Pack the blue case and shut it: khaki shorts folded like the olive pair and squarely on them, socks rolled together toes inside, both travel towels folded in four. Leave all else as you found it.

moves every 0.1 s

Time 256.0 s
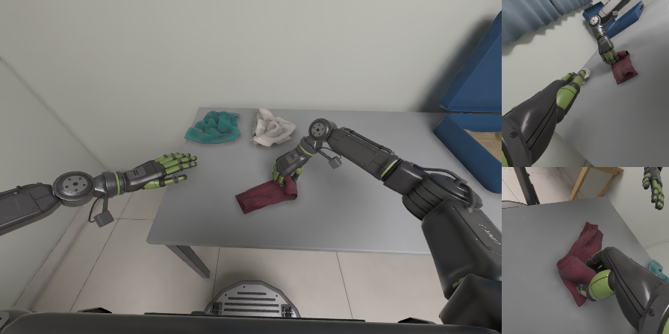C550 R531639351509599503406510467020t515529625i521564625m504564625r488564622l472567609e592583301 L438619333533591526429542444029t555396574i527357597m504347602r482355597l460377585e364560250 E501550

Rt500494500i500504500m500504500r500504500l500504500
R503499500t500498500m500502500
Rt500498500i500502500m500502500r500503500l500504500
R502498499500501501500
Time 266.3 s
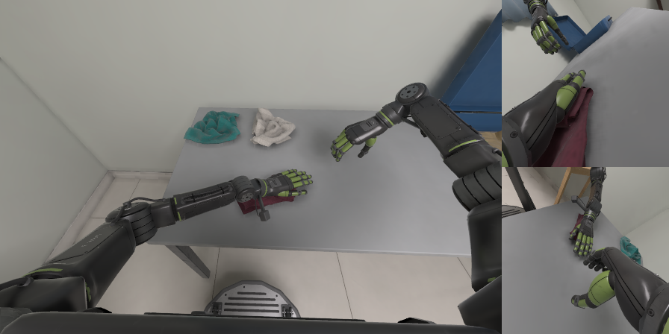C550 R582617362500600500401500485070t515504625i521589625m504589625r487590622l472591609e604569296 L532653346539591517417543463029t555396574i527357597m504347602r482355597l460377585e426606297 E501550

L493499497
L494499497
L494499497
L494499497
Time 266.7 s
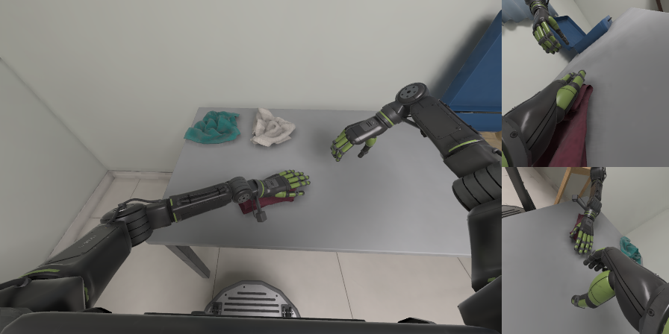C550 R582617362500600500401500485070t515504625i521589625m504589625r487590622l472591609e604569296 L529653346539590517417543463029t555396574i527357597m504347602r482355597l460377585e423606296 E501550

L494499497
L494499497
L494499497
L494499497
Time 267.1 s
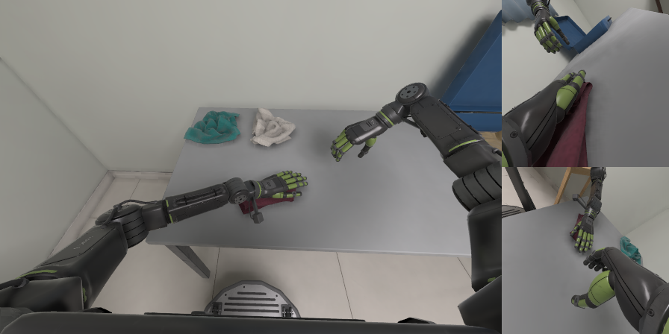C550 R582617362500600500401500485070t515504625i521589625m504589625r487590622l472591609e604569296 L527653345539591517417543463029t555396574i527357597m504347602r482355597l460377585e421606295 E501550

L494499497
L494499497
L494499497
L494499497
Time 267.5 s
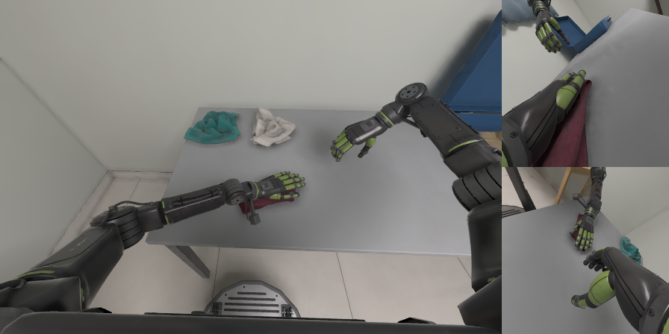C550 R582617362500600500401500485070t515504625i521589625m504589625r487590622l472591609e604569296 L525653344539590517417543463029t555396574i527357597m504347602r482355597l460377585e419606294 E501550

L494498497
L494498497
L494499497
L494500497
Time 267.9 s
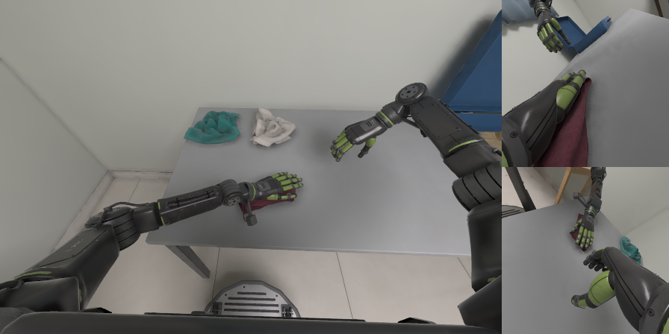C550 R582617362500600500401500485070t515504625i521589625m504589625r487590622l472591609e604569296 L522653343539590517417543463029t555396574i527357597m504347602r482355597l460377585e417606293 E501550

L494499497
L494499497
L494499497
L493499497
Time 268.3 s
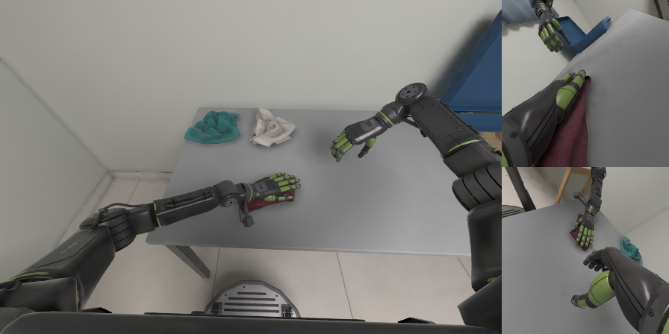C550 R582617362500600500401500485070t515504625i521589625m504589625r487590622l472591609e604569296 L520653342539590517417543464029t555396574i527357597m504347602r482355597l460377585e414606293 E501550

L493499497
L494499497
L495499497
L494499497
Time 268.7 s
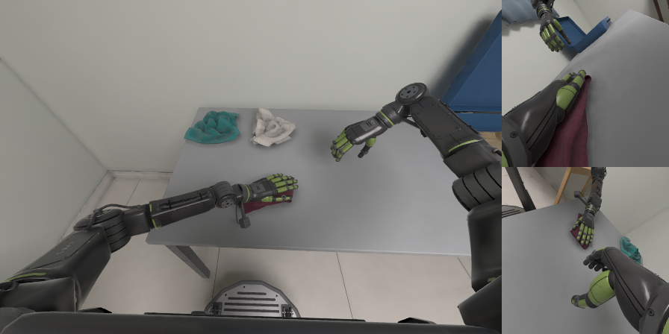C550 R582617362500600500401500485070t515504625i521589625m504589625r487590622l472591609e604569296 L518653341539590517417543464029t555396574i527357597m504347602r482355597l460377585e412606292 E501550

L493499497
L494499497
L494499497
L494499497
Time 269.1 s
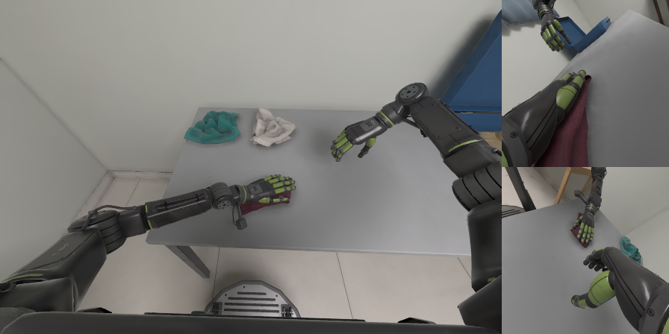C550 R582617362500600500401500485070t515504625i521589625m504589625r487590622l472591609e604569296 L515653340539590517417543464029t555396574i527357597m504347602r482355597l460377585e410605291 E501550

L494499498
L495499498
hold
hold
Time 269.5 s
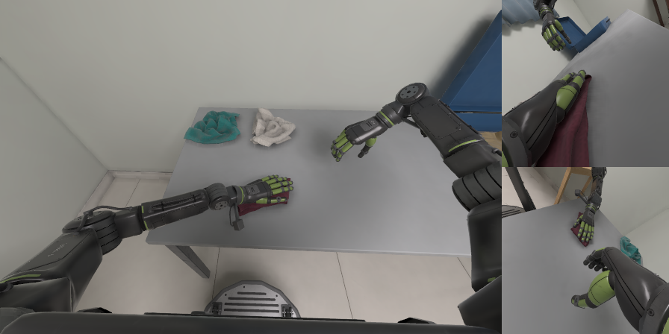C550 R582617362500600500401500485070t515504625i521589625m504589625r487590622l472591609e604569296 L514653340539591517417543464029t555396574i527357597m504347602r482355597l460377585e408605290 E501550

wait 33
L498499498
L497499498
L496499498
L494499497
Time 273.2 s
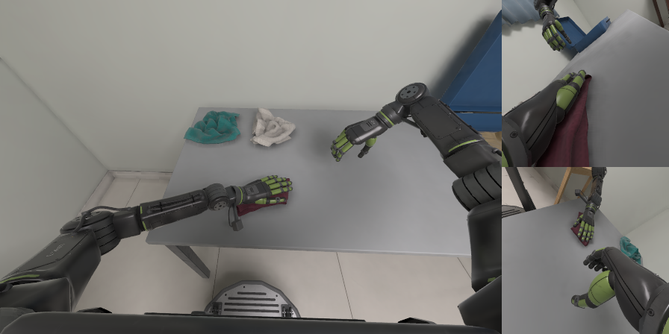C550 R582617362500600500401500485070t515504625i521589625m504589625r487590622l472591609e604569296 L512653339539591517417543464029t555396574i527357597m504347602r482355597l460377585e408604290 E501550

L494500497
L494500497
L494500497500499501500
L494499497
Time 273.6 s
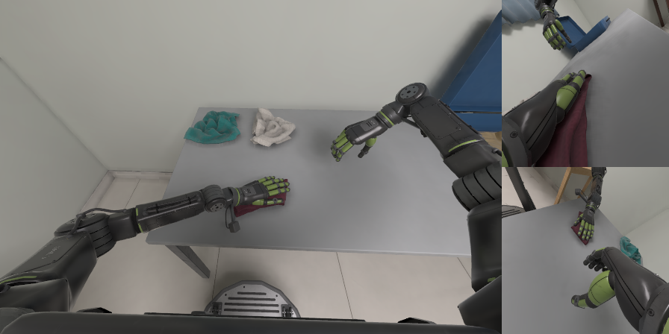C550 R582617362500600500401500485070t515504625i521589625m504589625r487590622l472591609e604569296 L510653338538591518417542463029t555396574i527357597m504347602r482355597l460377585e406604288 E501550

L494499496500500500500
L493500497
L494500497
L494499497
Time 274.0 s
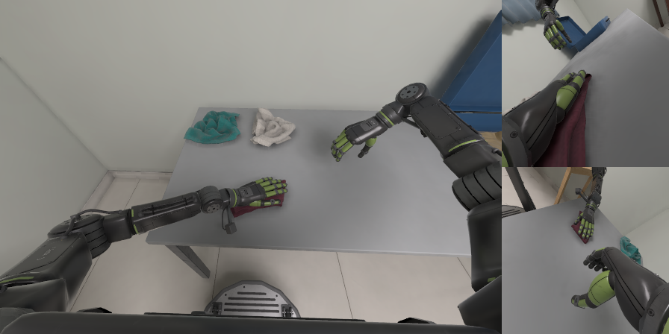C550 R582617362500600500401500485070t515504625i521589625m504589625r487590622l472591609e604569296 L508653337538591517417542463029t555396574i527357597m504347602r482355597l460377585e403604288 E501550

L494499497
L494499497
L494499497
L494500497
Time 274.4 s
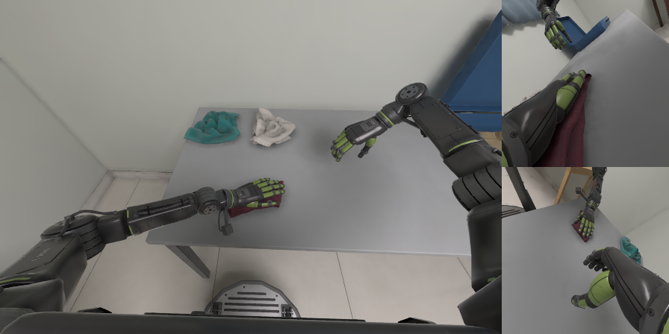C550 R582617362500600500401500485070t515504625i521589625m504589625r487590622l472591609e604569296 L505653336538591517417542463029t555396574i527357597m504347602r482355597l460377585e401603287 E501550

L494500497
L494499497500500501500
L494499497
L494499497
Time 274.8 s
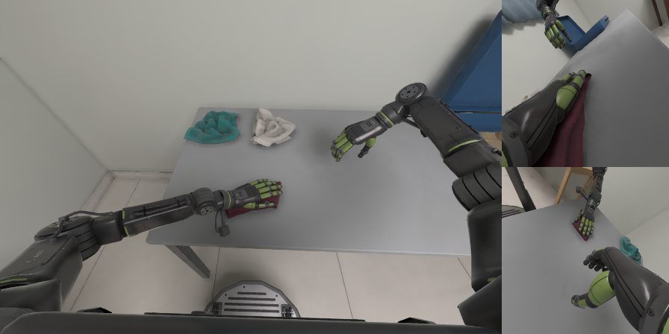C550 R582617362500600500401500485070t515504625i521589625m504589625r487590622l472591609e604569296 L503653335537591517417541463029t555396574i527357597m504347602r482355597l460377585e399602286 E501550

L495499497
L496499498
hold
hold
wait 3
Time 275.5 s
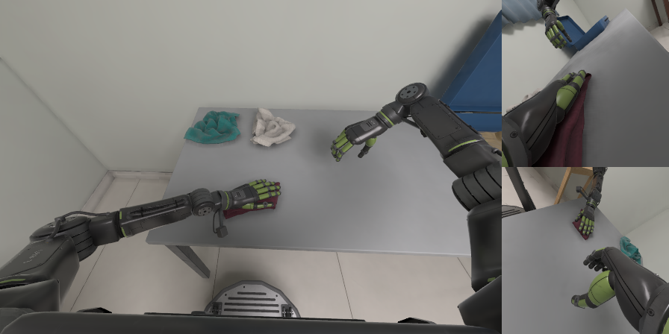C550 R582617362500600500401500485070t515504625i521589625m504589625r487590622l472591609e604569296 L502653335537591517417541463029t555396574i527357597m504347602r482355597l460377585e398602285 E501550

hold
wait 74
L499491499500500499500
L499483499
L495474498500499499500
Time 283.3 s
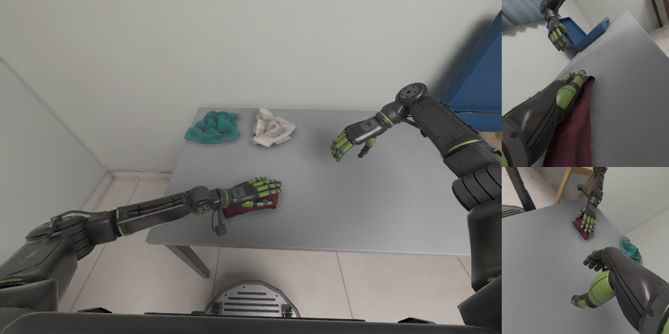C550 R582617362500600500401500485070t515504625i521589625m504589625r487590622l472591609e604569296 L502649335538591517417542463029t555396574i527357597m504347602r482355597l460377585e397601285 E501550

L489469495e485488497
L481469492500498499500e479484493
L476473491500497500500
L472476491499496500500
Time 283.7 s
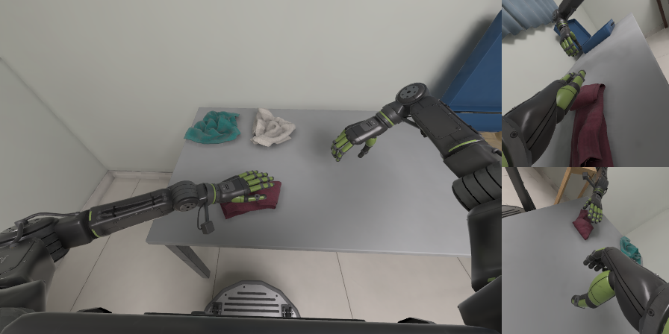C550 R582616362500600500401500485070t515504625i521589625m504589625r487590622l472591609e604569296 L493637332538591519419542460029t555396574i527357597m504347602r482355597l460377585e389595281 E501550

L471478491499495501500
L469480491499495502500
L468483491498495502500
L466485492498495502500
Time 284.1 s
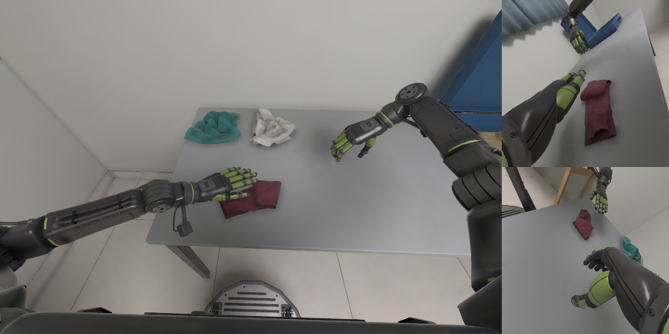C550 R582617362500600500401500485070t515504625i521589625m504589625r487590622l472591609e604569296 L480629328534592520421539453029t555396574i527357597m504347602r482355597l460377585e379588273 E501550

L467486492499495502500
L466487493499495501500
L466488493499496501500
L464489493499496502500
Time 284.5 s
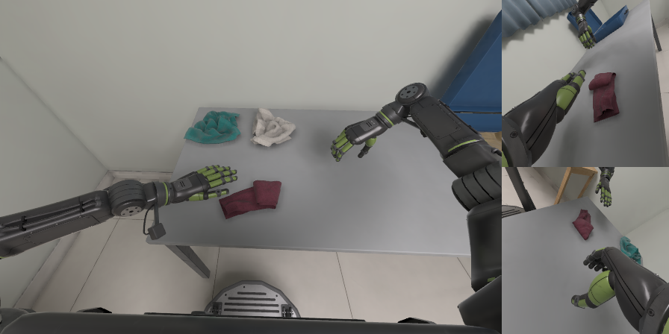C550 R582616362500600500401500485070t515504625i521589625m504589625r487590622l472591609e604569296 L467624326531593521424538447029t555396574i527357597m504347602r482355597l460377585e370576264 E501550

L465490493499496502500
L465491493499496501500
L466491493499496501500
L472493494499497501500
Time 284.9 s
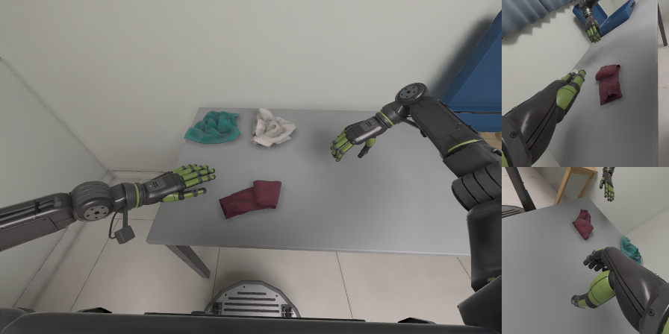C550 R582616363500600500401500485070t515504625i521589625m504589625r487590622l472591609e604569296 L450620323528594521427535442029t555396574i527357597m504347602r482355597l460377585e365562253 E501550

L480495496500498501500
L490497498
hold
L500499499
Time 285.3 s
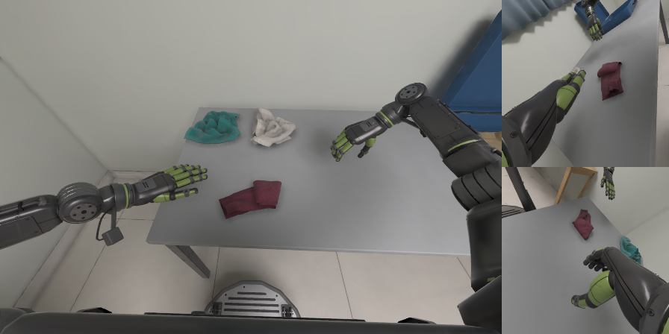C550 R582616363500600500401500485070t515504625i521589625m504589625r487590622l472591609e604569297 L446619322527594522427535441029t555396574i527357597m504347602r482355597l460377585e364558249 E501550

hold
hold
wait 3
L501500499
hold
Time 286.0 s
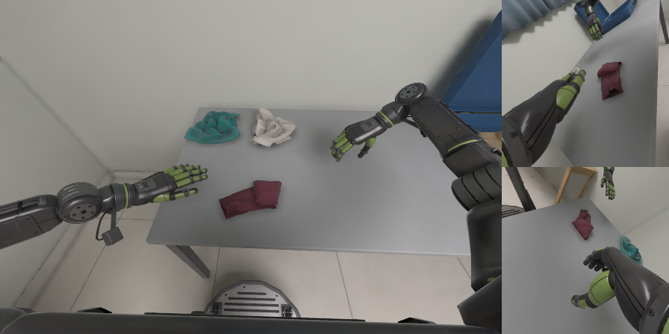C550 R582616363500600500401500485070t515504625i521589625m504589625r487590622l472591609e604569296 L446619322527594522427535441029t555396574i527357597m504347602r482355597l460377585e364558249 E501550

L501499499
hold
hold
Lt503502501i500502502
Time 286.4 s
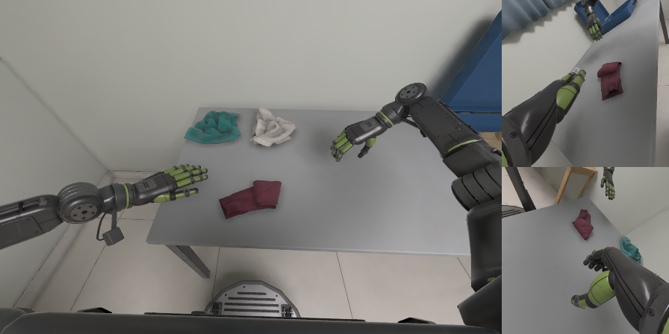C550 R582616363500600500401500485070t515504625i521589625m504589625r487590622l472591609e604569296 L446619322527594522427535441029t555396574i527357597m504347602r482355597l460377585e364558249 E501550

Lt519519511i498509510m500506506r500502502
Lt521547530i496522520m500519515r502511511l502503504
Lt499575543i495531522m500533519r503519516l504506507
Lt456588539i497523515m500533515r504524517l508512512
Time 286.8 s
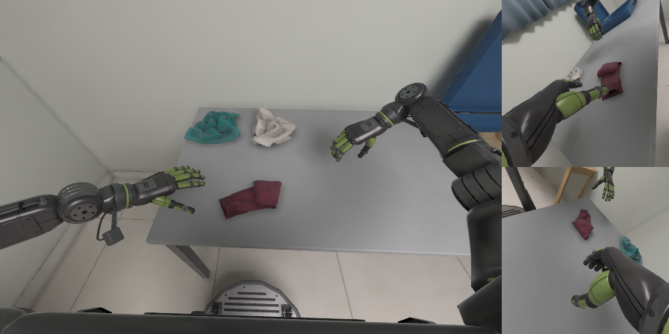C550 R582616363500600500401500485070t515504625i521589625m504589625r487590622l472591609e604569296 L446619322527594522427535441062t570456613i522384619m504374621r485371611l464382591e364558249 E501550

Lt442570520i498516508m500523508r503524513l509513512
Lt460540503m500514503r502518508
Lt485518497l502504503
Lt492506498l501503502
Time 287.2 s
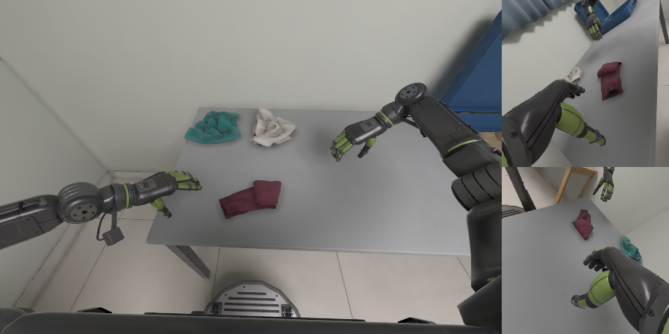C550 R582616363500600500401500485070t515504625i521589625m504589625r487590622l472591609e604569296 L446619322527594522427535441096t521511623i521394624m504393625r487392622l471393600e364558249 E501550

R496499497t500501500i500499500m500499500r500499500 L499499499m500502500r500502500
R490499494500501501500 L497498500t495500500l501502502
R483500490500502501500t500502500i500499500r500498500l500499500 L494498501499500500500t498499501i500502501m500502500r500502500l501502502
R476500487500502502500t500507500i500496500m500498500 L492497503499500501500
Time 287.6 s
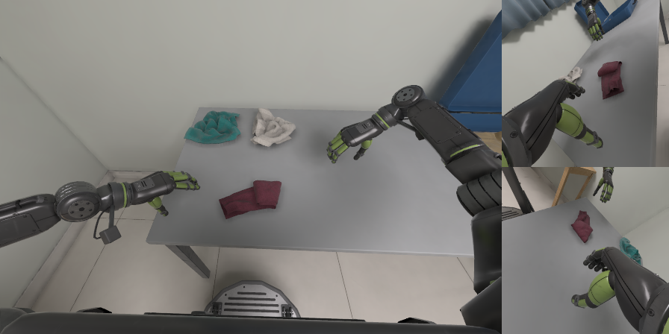C550 R576617360499600500401499487067t515506625i521588625m504588625r487589622l473589609e606570294 L444619323527594521427534441096t515511623i521395625m504395625r487394622l472396602e364558248 E501550

R471501485499502502500t500501500i500499500m500499500r500497500l500498500 L490496503t500497501r500502500
R470502484499502502500t500505500i500496500m500497500 L490496503499500501500t500499500i500501500m500501500
R470502484500503503500t500501500i500499500m500499500r500497500l499500499 L490496503t500498501i500502501m500503500r500502500l500501500
R471502485500503503500t500505500i500497500m500499500l499501499 L489496503500500501500
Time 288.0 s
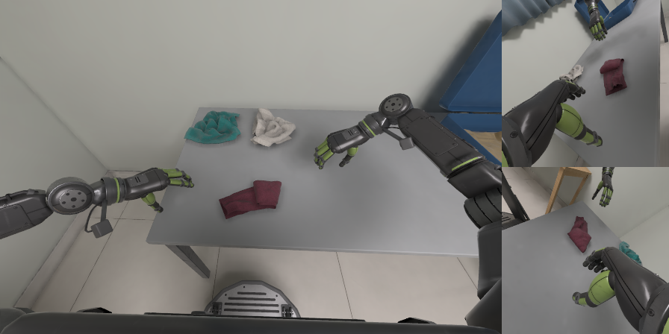C550 R563618354495600500401495490060t515510625i521585625m504586625r487585622l473583611e609574289 L440618324526595520426532440096t515509624i521397625m505397625r487397622l473400605e364556247 E501550

R471503485500502503500t500501500i500499500m500499500r500496500l499500499e505503493 L489496503500500501500t500496501i500503501m499500500r500503500
R470503486499502503500t500505500i500496500m500498500r500497500l499501498 L488496504499500501500t500491502i500505501m499500500r500502500l499498499
R470503486499503503500t500502500i500496500m500495500r500496500l499504498 L488496504499500501500t500496501i500502500m500501500r500503500l499499499
R470505486500503503500m500495500l499503498 L488496504499500501500t500488502i500505501m500505500
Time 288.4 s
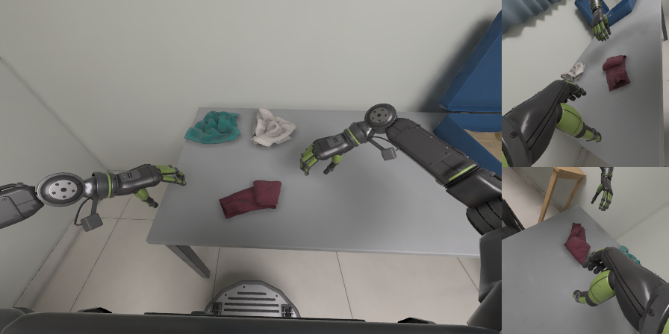C550 R550620348492600499401492494052t515514625i521580625m504583625r487581622l473584609e611576287 L435616326524595519426531440087t515503626i521402626m504398625r488400621l473403606e363554246 E501550

R470506487500503504500t500502500i500496500m500495500r500496500l500498499 L487495504499500501500t500501499i500501499r500503500l499500500
R470506488500504504500t500501500i500499500m500499500l500495500 L486494504499500501500t500499500i500501500m500501500
R470507489500504504500t500506500i500497500m500499500r500496500l500494500 L484494504499500502500t500493500i500504500m500502500r500504500l500499500
R470508490500505504500t500501500i500499500m500499500 L484495505t500501500i501500500m500501500
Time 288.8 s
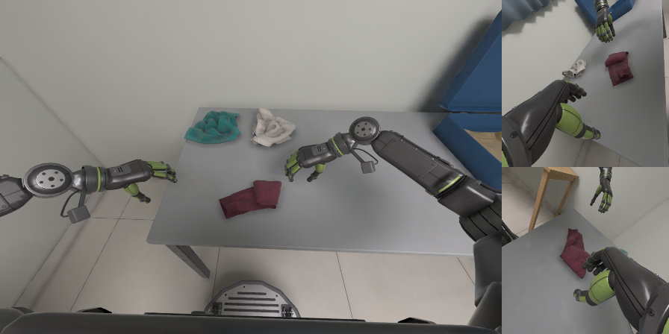C550 R538623344487599500401487499048t515516625i521578625m504580625r487578622l472580609e610580286 L429615328523596517425528440080t515498626i521404626m504402625r488403621l472404607e363553245 E501550

R470510492500505504500t500505499i500496499m500497499r500497500l500497500 L484495505499500502500t500494500i500504500m500504500r500504500l500501500
R470512492500505504500t500501500i500499500m500499500 L483495505t500505499i500498500m500501500
R473514493500506504500t500505499i500497500m500499500r500497500l500497500 L481493506499500502500t500496500i500502500m500502500r500503500l500502501
R476516494500507505500t500502500i500497500m500496500e496510498 L478492508499500502500t500503499i500502499m500505500r500503500l500503501
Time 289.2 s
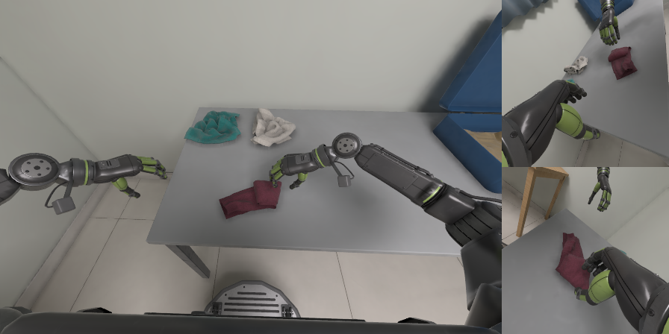C550 R524629340481598501402481508040t515521624i521575625m504578625r487574622l472576609e607585286 L420612331520597516425525439075t515496626i521407626m504405625r488407621l472406607e363552244 E501550

R482518496501506505500t500502500i500496500m500495500r500498500l500498500 L475492509498500502500t500495499i500508499r500505500l500506502
R491520498m500495500 L472492509498500502500t500501499i500502500m500505500r500505500
R497517499500501501500t500502500i500499500m500501500r500499500l500499500 L475492509498500502500t500499499i500505500m500505500r500505500l500504501
R499513499t500507499i500497500m500499500 L480492507499500502500t500498500i500504500m500505500r500504500
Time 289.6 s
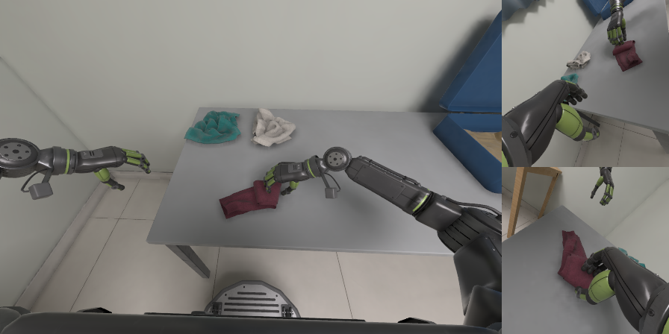C550 R520637340477597502403477512035t515523624i521572625m504574625r488572622l472574609e606589285 L409609335518598513424522439067t515495624i521413626m504412625r488414621l472412609e364553245 E501550

R500507499500500501500t500501500i500499500r500495500l500495500 L488495504499500502500t500496500m500505500
Rt500504500i500497500m500497500r500495500l500494500 L495497501i500501500m500501500
R502500500t500497501i500501500r500501500l500501500 Lt500487500i500506500m500503500
Rm500499500 Lt500496500i500502500m500502500
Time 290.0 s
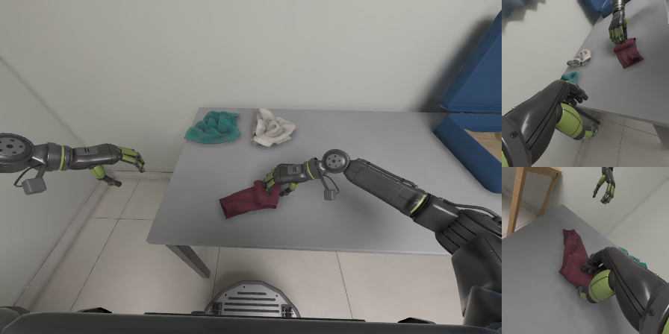C550 R519638340477597502404477512031t515525624i521570625m504571625r487570622l472572609e605591284 L406609336516598512424520439054t515486625i521418626m504416625r488415621l472413609e364553246 E501550

R501499499 Lt500502500i500499500m500501500
Rt500498500
Lt500503500m500499500
hold
L502499499
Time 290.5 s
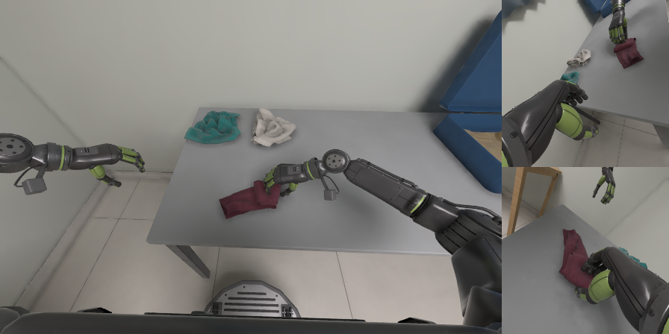C550 R519638340477597502404477512034t515522625i521571625m504571625r487572622l472574609e605591284 L406609336516598512424520439059t515490625i521416626m504416625r488415621l472413609e364553246 E501550

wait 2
L501498499
hold
R501501499501500499500
R501502499
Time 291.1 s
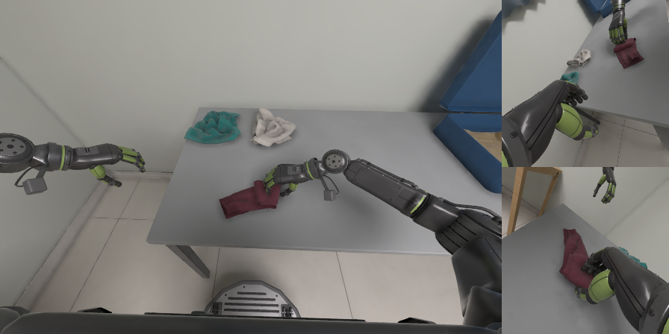C550 R520639340478597503403477512034t515522625i521571625m504571625r487572622l472574609e605591284 L407609336516598512424520439059t515490625i521416626m504416625r488415621l472413609e364553246 E501550

R501502499500500498500
R500502499500500498500
R500502499500500498500
R501503499
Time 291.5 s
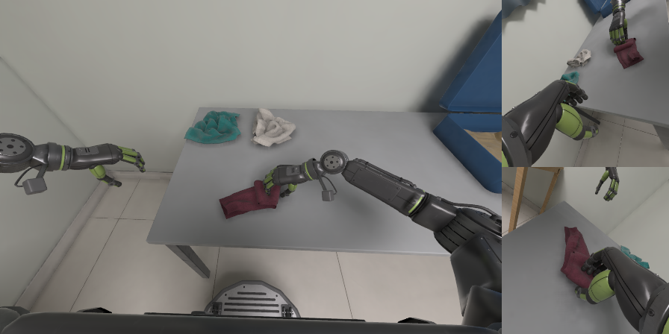C550 R519640340480598503403480512034t515522625i521571625m504571625r487572622l472574609e605590285 L407609336516598512424520439059t515490625i521416626m504416625r488415621l472413609e364553246 E501550

R501502499500500499500
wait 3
Rt500501500i500499500m500499500r500499500l500499500
hold
R500501499t500503499r500495500l500495500
Rt500509499i500497500m500498500r500495500
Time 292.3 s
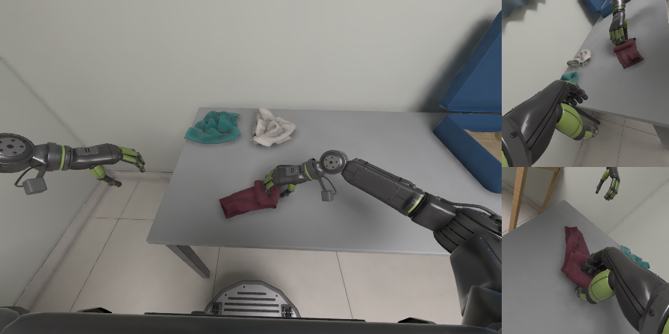C550 R519640340481598503403480512032t515523624i521571625m504571625r487570622l472572609e605590285 L407609336516598512424520439059t515490625i521416626m504416625r488415621l472413609e364553246 E501550

R500501500t500502500i501500500m500500501
R500501500t500506499i500497500m500498500r500498500l501498500
R499502499t500499500i500499500m500499500
Rt500506499i500496500m500498500r500499500l500498500
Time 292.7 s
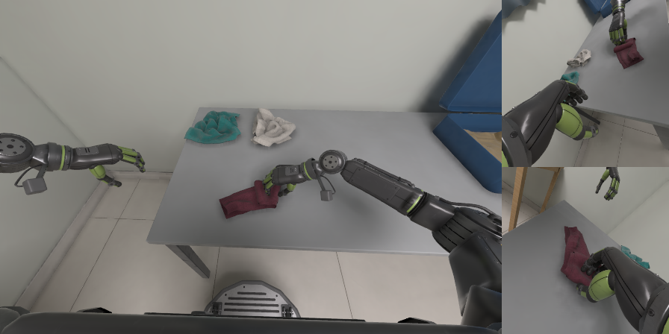C550 R519640340481598503403480512025t515529624i521569625m504569625r488566622l473568609e604591286 L407609336516598512424520439059t515490625i521416626m504416625r488415621l472413609e364553246 E501550

R500502499t501511497i500493498m500497499r500499500
R500502499t501515496i500492498m500496499r500499500
R500502499i499493498m500496499r500498500l500498500
R500502499
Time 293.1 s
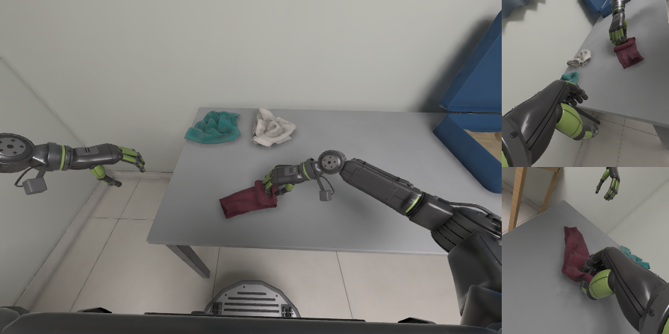C550 R518640340480598503403480512010t516540621i521564624m504566624r488565622l472567609e604591286 L407609336516598512424520439059t515490625i521416626m504416625r488415621l472413609e364553246 E501550

R500502499t500504499i500495499m500497500r500498500l500498500
Ri500495499r500498500l500498500
R500501499500500499500i500495499
Rt501504499i500494499m500498500r500498500l500498500
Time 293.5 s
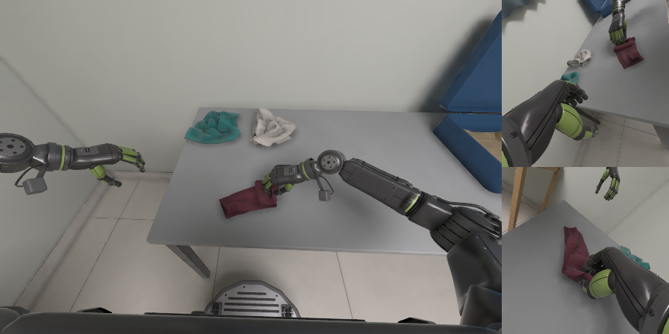C550 R518640340481598503403480512005t516542621i521562624m504563624r488562622l472564609e604591286 L407609336516598512424520439059t515490625i521416626m504416625r488415621l472413609e364553246 E501550

R500502499499500498500t501505499m500498500
Rm500498500
R500502499t500506498i500494499m500497500r500498500l501499500
R500502499500500499500l501498500
